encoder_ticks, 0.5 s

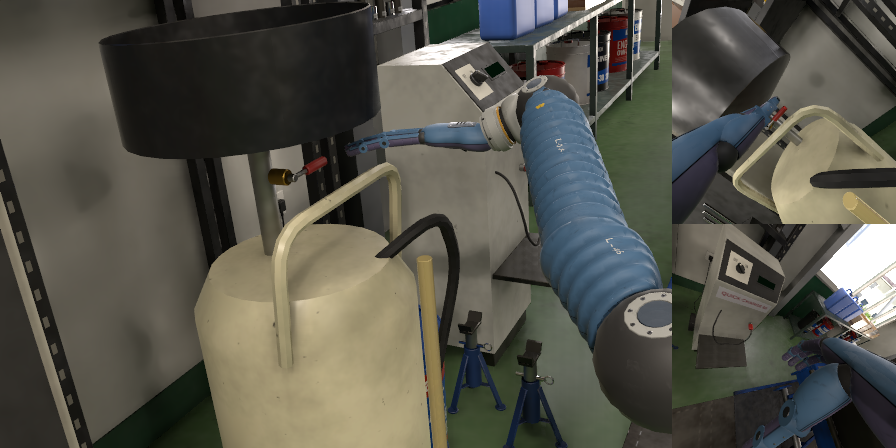R joints 88 27 -61 98 50 -97 57, 814 -40 988, 0 0 -100, 100 0 0, 116, tips 15 -27 139, 23 111 142, 6 111 142, -11 112 137. L joints -39 60 50 136 10 -86 70, 441 743 852, 23 45 -86, -49 -71 -50, 32, tips 62 -120 84, 27 -161 110, 4 -172 117, -19 -162 112. Torso joints 233. Camera -553 1059 1223, 92 -17 -36, -22 -97 -12
3053,2353,1355,3159,2614,944,2701,116,15,-27,139,23,111,142,6,111,142,-11,112,137,1608,2732,2622,3592,2157,1069,2844,32,62,-120,84,27,-161,110,4,-172,117,-19,-162,112,233

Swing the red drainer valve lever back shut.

3053,2353,1355,3159,2614,944,2701,116,15,-27,139,23,111,142,6,111,142,-11,111,137,1617,2762,2586,3660,2139,932,2900,31,62,-120,84,27,-161,110,4,-172,118,-19,-163,113,233
